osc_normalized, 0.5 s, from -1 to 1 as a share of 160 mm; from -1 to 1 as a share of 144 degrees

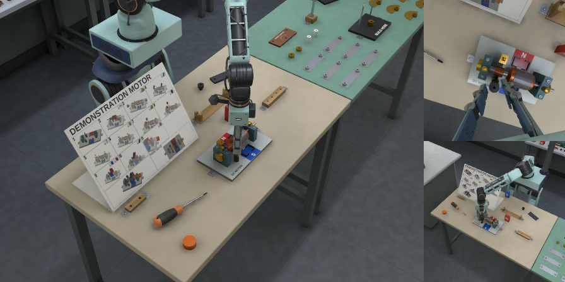R 572 -121 93, 0 0 -100, -57 82 0, 37. Base. Camera 1245 -1118 1301, -44 56 -71, 79 62 0

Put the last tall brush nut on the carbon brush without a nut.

[-0.157, 0.117, 0.204, 0.000, -0.001, 0.131, 0.47, 0.000, 0.000, 0.000]
